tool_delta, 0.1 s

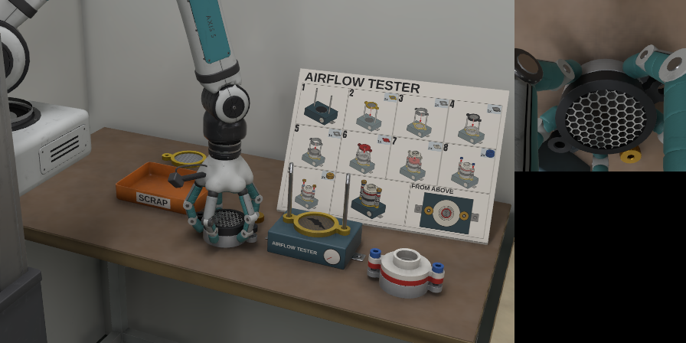R -48 662 1231, -1 100 0, 40 0 92, 80, tips 0 -39 146, 42 -13 146, 31 43 146, -31 43 146, -42 -13 146. Camera 690, 1 40 91, 100 -2 0

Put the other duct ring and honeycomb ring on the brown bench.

R500500502500500500485t500514495i482511494m487480494r514480494l519510493
